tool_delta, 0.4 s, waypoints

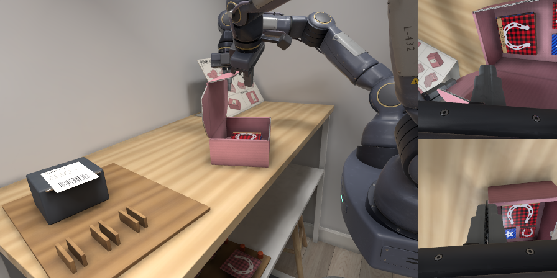R 59 134 932, -5 98 -19, 97 0 -26, 2. L 107 91 733, 10 79 60, -49 57 -66, 0. Base. Camera 303, -2 33 94, 100 6 0

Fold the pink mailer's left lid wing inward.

R500500501500500500498 L511548457492515542540 B500500500
